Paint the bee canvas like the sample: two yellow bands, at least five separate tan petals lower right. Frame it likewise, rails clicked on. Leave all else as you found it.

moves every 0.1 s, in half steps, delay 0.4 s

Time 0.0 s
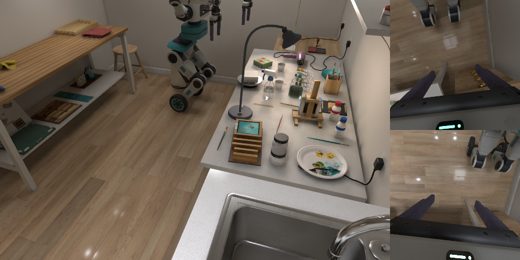C537 R535688809500600500543500590128e460614803 L606684891500600500543500590128e592627964

hold
B501500498
B505500493
B510500486
B515500478
B520499471
R499500498 L499500498 B524499464
B528499458
B532499452
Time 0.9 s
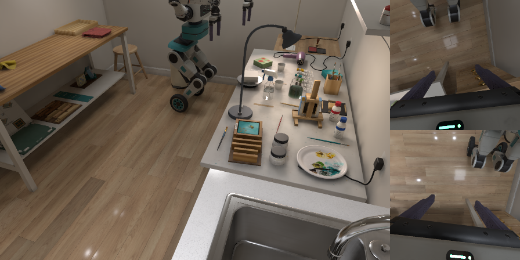C537 R534688807500600500546500589128e460614803 L608684886500600500546500589128e595627961

B536498446
L500500497 B540498441
B543497436
R498500501 B546497431
B549497427
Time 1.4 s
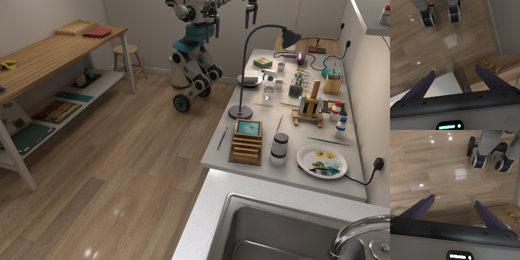C537 R527688793500600500559500580128e454614801 L613684860500600500559500580128e611627938

B551497425
R499502498 B552496422
B554496420
B555496418
B555496417
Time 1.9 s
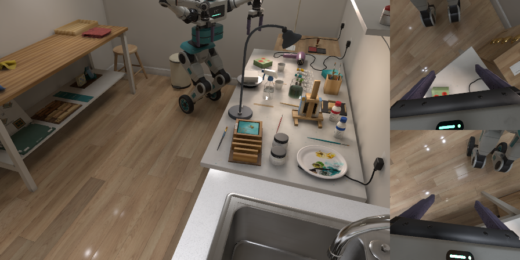C537 R511688771500600500580500560128e441614799 L612684810500600500580500560128e633627881

B555495417
L497500500 B555495418
B554496419
B553497421
B552497424
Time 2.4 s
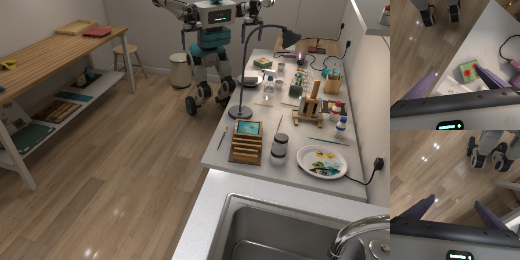C537 R488688754500600500594500535128e431614801 L597684764500600500594500535128e637627832

B550496426
R500500500 L500500500 B547496430
B544497434
B541498439
B537498443
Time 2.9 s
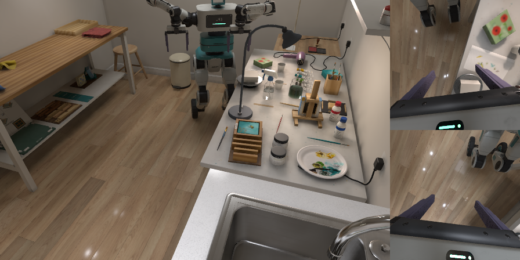C537 R458688744500600500600500503128e418614807 L563684717500600500600500503128e621627763

R500500500 B534498449
L501498502 B530499455
R502500499 B526500462
L503500500 B521500468
B517499475
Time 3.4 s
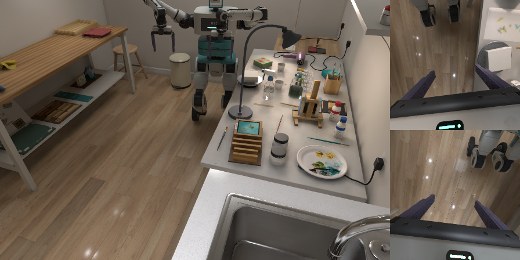C537 R435688743500600500598500480128e411614814 L532684693500600500598500480128e599627724

B512499482
R502500499 L502500499 B507500489
hold
hold
hold
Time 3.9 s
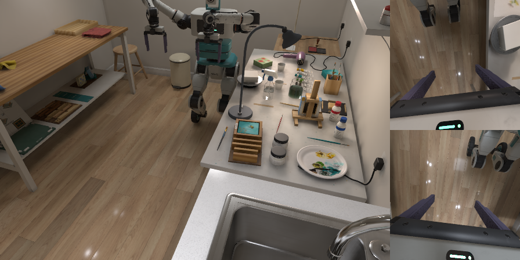C537 R425688744500600500595500469128e409614817 L516684684500600500595500469128e587627709

hold
R500502500 L499502498498502501500
R497516507500494500500 L495510486495508503500
R493534515500488500500 L491520470489518508500
R486560525500480500500 L484534447478530513500
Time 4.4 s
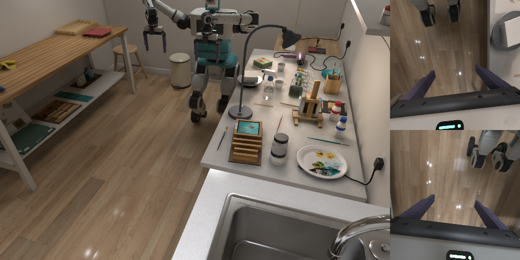C537 R424688744500600500595500468128e409614817 L514684683500600500595500468128e585627706

R482582533500472500500 L480544431468542518500
R481594538500468500500 L483548424464550518500
R479596540500466500500 L487544426460552516500e550530494
R480594541500466500500 L492536430457554511500
R480594541500466500500 L495528435454554508500
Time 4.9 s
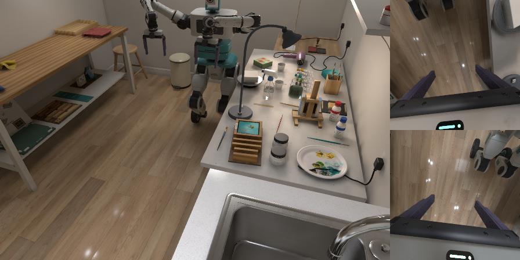C537 R422698748500600500598500480128e406618820 L512690674491599488587502452128e588630705

R477596541500468500500 L501518440450552506500
R479594540501468502500 L503506446449550504500
R483584534501470502500 L506494457452542502500
R485572530500474500500 L508488463458532500500
R486570532498476501500 L510484466457530499500
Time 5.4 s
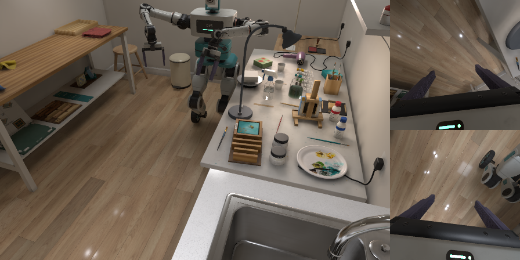C537 R416725759500600500599500512128e399638829 L509700655467586462553483417128e601639703

R487580541500474503500 L516474464450532496500e546512516
R492586547502472503500 L522462465443534496500e552512522
R502586555505474507500 L527450469439532494500
R511584561504476509500 L533444474438530493500
R516580564503476510500 L539436479434528490500
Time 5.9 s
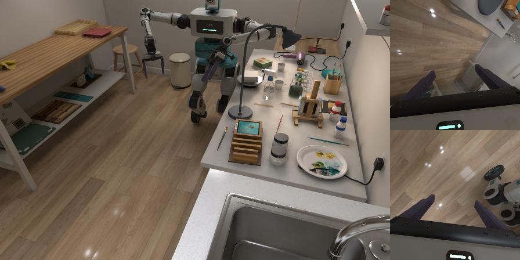C537 R412747769500600500592500538128e398648835 L511697644450565443522445419128e615646706

R519580565504476509500 L550430484432526487500
R518580563507476510500 L562424490428522482500
R518580563507478510500 L571422496428520478500
R518580563505478511500 L583428502430518474500
R516582564507476510500 L591438504434516469500
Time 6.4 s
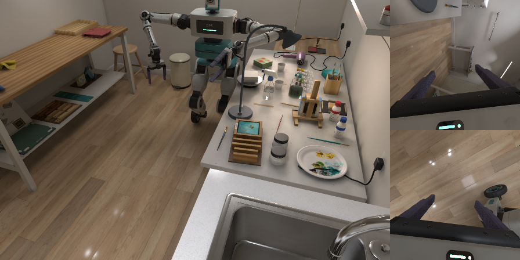C537 R415773786492600502579505562128e398656836 L522680636433527431494405468128e634653716

R516580564507476510500e528574536 L598452504443510465500
R517580562507476510500 L602462501453504465500
R518580563509478509500 L605472496464500467500
R517580562509478509500 L607482492474496467500
R518580563509476509500 L609486491482492471500
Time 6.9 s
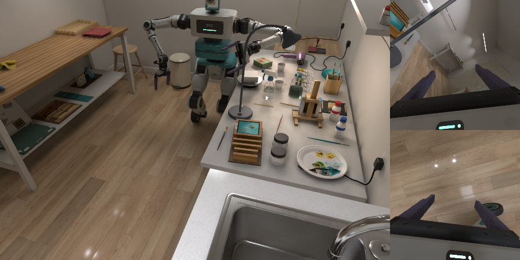C537 R419793802483598506564506577128e401672842 L542664636426504433470408527128e648657729

R518580563509476509500 L612494489489490474500
R518578563510478507500 L614498488494486475500
R516570557509480506500 L615494489495484476500
R512552541506486505500 L616492491499482481500
R509532526505492504500 L615492492501480484500
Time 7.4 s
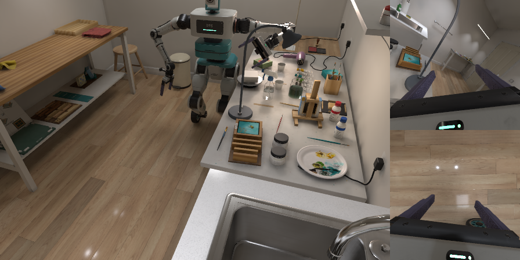C537 R425818821473596509543504590128e414694852 L575658635430509429442434548128e659657748

R504514512 L613492493502478486500
R501504502500498500500 L605492496503480488500
R500500500 L579494497504484492500
L549496500502490496500
L522496499
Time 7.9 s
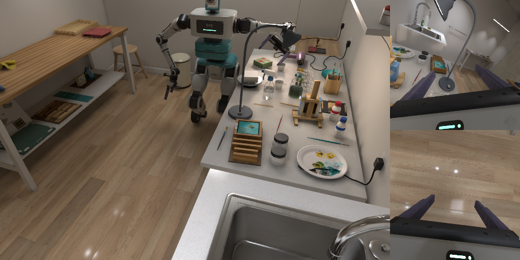C537 R428831831468594511532500595128e423704854 L607656633446519418424447537128e662660759

L507498500
hold
hold
hold
hold
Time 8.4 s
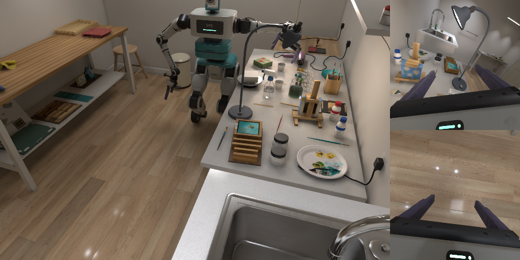C537 R428831831468594511531500595128e423704854 L619655632454523414419449530128e663660761

hold
L514500500501496502500
L536498502502492503500
L564496504503486505500
L585496506505482507500e502510520
L598496506504480509500e503512518
R500500500 L601494504504478509500e502510516
L602496506504478509500
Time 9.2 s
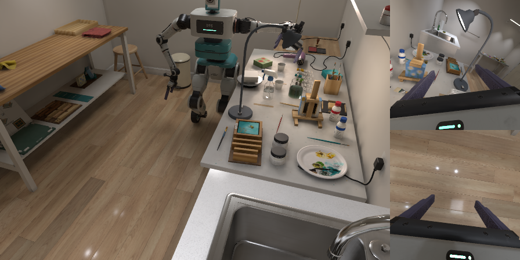C537 R428831831468594511531500595128e423704854 L624654633457523413419447526128e663660763

L602494506504478509500
L602496506504478509500
L602494506503478510500
L601494507503478510500
L592494505501480509500
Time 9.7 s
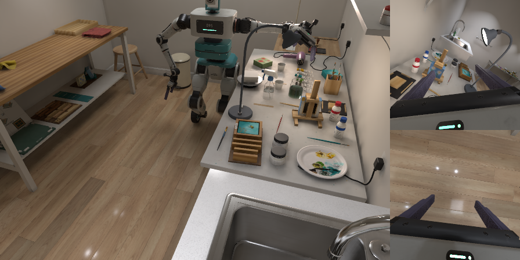C537 R428831831468594511531500595128e423703854 L651653634473524407421440508128e664662767

L570496504500484507500
L546498502501490504500
L523498501
L507500500500498500500
L500500500
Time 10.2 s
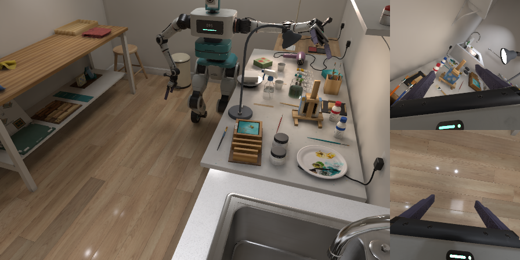C537 R428831831468594511531500595128e423703854 L678651636489524404427432491128e664661768

hold
hold
hold
hold
L501512512504494499500e501508512
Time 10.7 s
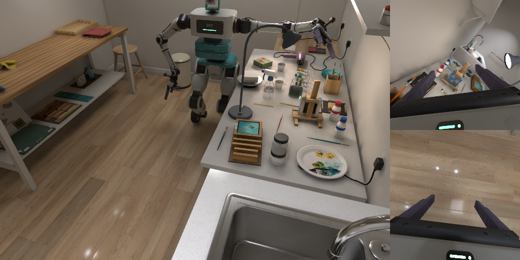C537 R428831831468594511531500595128e423703854 L682651636492525403428431489128e664661768

L503526528510488500500
L503542549519482499500
L506556567526476499500
L506560581529472499500e500488566
L505560590529470499500e497490561
L505556597529468499500e494490561
L503552601528470497500e491486560
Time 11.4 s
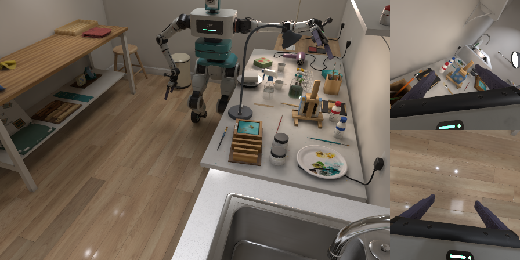C537 R428830831468594511531500595128e423703854 L683657642500532405429433477128e664662774

L503550604528470497500e489484554
L506546601529470499500e490482544
L528548583528470497500e493480522
L552554559526470499500e500482503
L576560537526470499500e506480474
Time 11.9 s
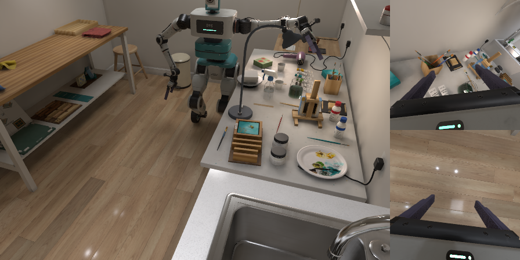C537 R428831831468594510531500595128e423704854 L684674670529557423441447439128e663658795

L592560525527470496500e510484456
L595558523525468494500
L595552526525468494500
L590548529527468493500
L584542531526466491500
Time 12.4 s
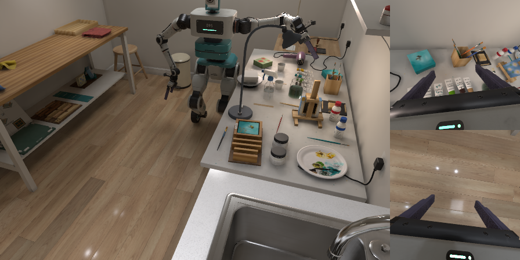C537 R428830831468594511531500595128e423703854 L695686687547570447459464416128e662654796

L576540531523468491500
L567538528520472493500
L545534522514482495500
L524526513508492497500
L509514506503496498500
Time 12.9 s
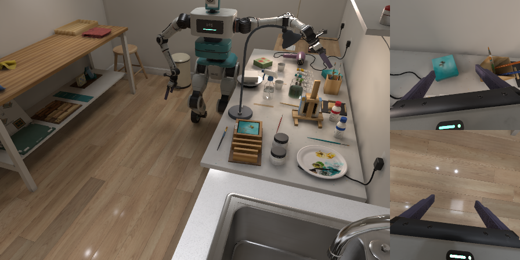C537 R428831831468594511531500595128e423703854 L720700695563576482486489402128e664650781

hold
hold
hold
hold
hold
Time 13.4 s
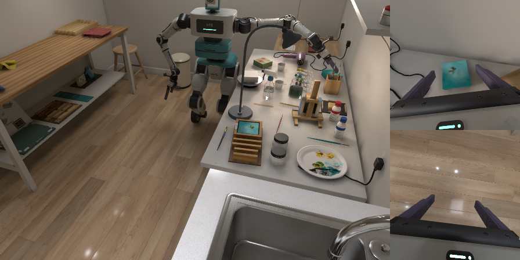C537 R428831831468594511531500595128e423703854 L731708700567574501501500400128e664651771

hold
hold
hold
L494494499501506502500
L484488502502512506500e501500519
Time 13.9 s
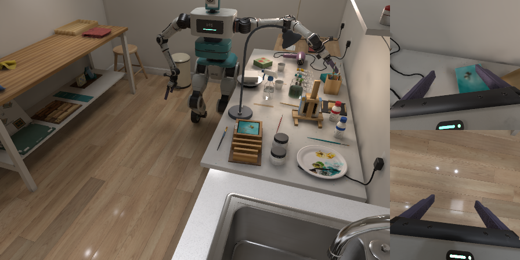C537 R428831831468594511531500595128e423703854 L731708700567574501501500400128e664651771

L463490507505528511500e501498546
L442494515508544514500e499494572
L425498519509556516500e494488588
L417502522510562517500e489494591
L421502517506566515500
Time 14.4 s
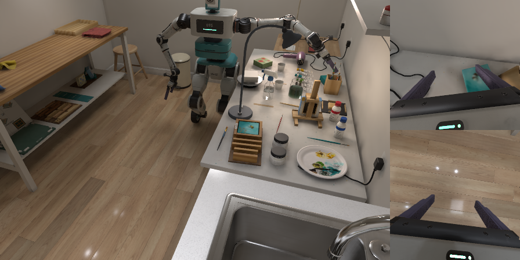C537 R428831831468594511531500595128e423704854 L728706700565576497494501400128e664651776

L437500508504566512500
L478502483501566509500
L522504455499566508500e505528489
L549506441496564505500e513538456
L558500437493564500500e516536432
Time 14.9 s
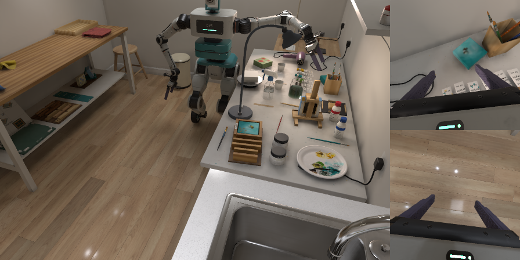C537 R428830831468594511531500595128e423703854 L710706704548584474447504415128e662649795

L557498442490558497500e513528422
L550502450489550495500e508524415
L537508462491538494500
L521512475495524496500
L512510489498510497500
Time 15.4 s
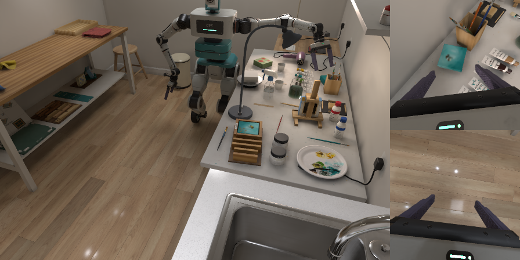C537 R428830831467594511531500595128e423703854 L715706693519585451408499462128e664656790

L505506497
L503502500
L500500500500500500500
L500500500
hold
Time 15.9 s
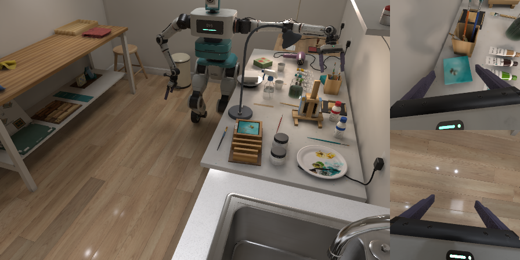C537 R428831831468594511531500595128e423703854 L723708684504581441400500492128e664660773

hold
L500504493
L497508482
L495516472
L493526466500500500496
L495536472
L497542482500500500494
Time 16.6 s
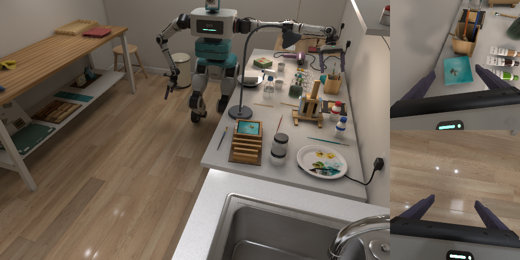C537 R428831831468594511531500595128e423703854 L723709683504581441400500492128e664660772

L500540493
L500534497
L500522500
L500512500
hold
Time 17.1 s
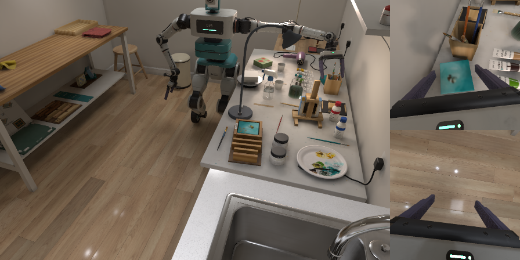C537 R428831831468594511531500595128e423703854 L722716676504581441400500492122e664661767

hold
L500500500500502500460
L500500500500502500460
L500500500500500500460
L500500500500500500460
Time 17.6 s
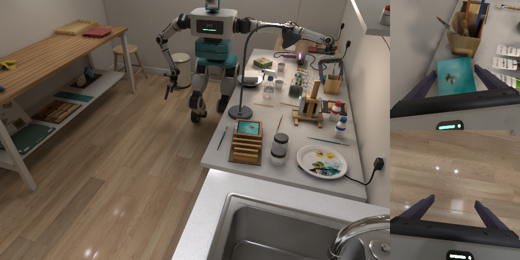C537 R428831831468594511531500595128e423703854 L722722676504581441400500492122e664661766

L500500500500500500490
L500500500500500500490
L500500500500500500490
hold
hold
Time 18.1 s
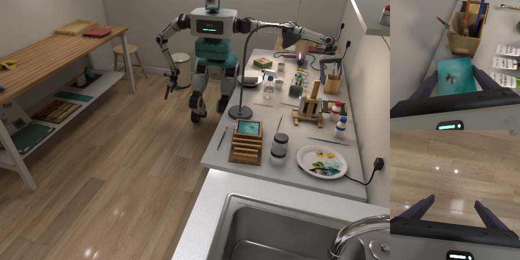C537 R428831831468594511531500595128e423703854 L722722676504581441400500493102e664661765

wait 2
L500488503
L499476508
L497454517
L495434523
L484424526502502499500e504492537
L467426523503510498500
L441452520509524496500
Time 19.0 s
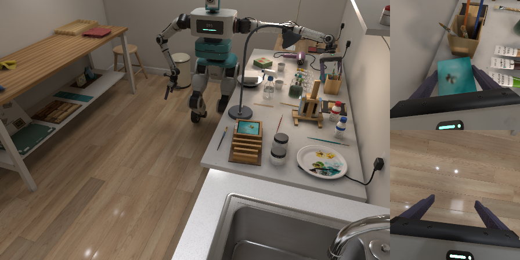C537 R428831831468594511531500595128e423703854 L722718677504581441400500493102e664661767

L415482519515540494500
L396496520517552493500
L386498522517558493500e502498513
L385500528517560496500e500504510
L385500528514562500500e500502503
